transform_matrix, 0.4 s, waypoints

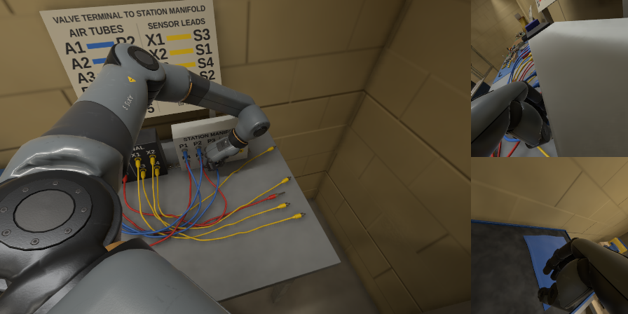R 348 -452 316, -1 1 -100, 3 -100 -1, 23, tips 17 27 123, 25 66 124, 6 66 125, -13 40 67. L 489 389 53, 2 12 -99, 80 -60 -6, 7, tips 17 -36 123, 25 -61 124, 6 -58 125, -13 -41 59. Base. Head 35 48. Camera 115 45 651, 55 38 -74, 57 -82 0
right matrix: 1.000 0.026 -0.007 0.348 0.026 -1.000 0.007 -0.452 -0.007 -0.007 -1.000 0.316; gripper: 0.023; thumb: 0.017 0.027 0.123; index: 0.025 0.066 0.124; middle: 0.006 0.066 0.125; ring: -0.013 0.040 0.067
left matrix: 0.606 0.795 0.018 0.489 0.789 -0.603 0.116 0.389 0.103 -0.056 -0.993 0.053; gripper: 0.007; thumb: 0.017 -0.036 0.123; index: 0.025 -0.061 0.124; middle: 0.006 -0.058 0.125; ring: -0.013 -0.041 0.059
base: 0.000 0.000 0.000
head: 0.612 0.839

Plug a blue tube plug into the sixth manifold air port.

right matrix: 1.000 0.026 -0.008 0.348 0.026 -1.000 0.007 -0.452 -0.007 -0.007 -1.000 0.316; gripper: 0.022; thumb: 0.016 0.027 0.124; middle: 0.006 0.067 0.124
left matrix: 0.605 0.796 0.018 0.497 0.789 -0.603 0.116 0.398 0.103 -0.056 -0.993 0.053; gripper: 0.000; thumb: 0.020 -0.058 0.115; index: 0.024 -0.050 0.121; middle: 0.006 -0.048 0.119; ring: -0.013 -0.042 0.057
head: 0.610 0.839
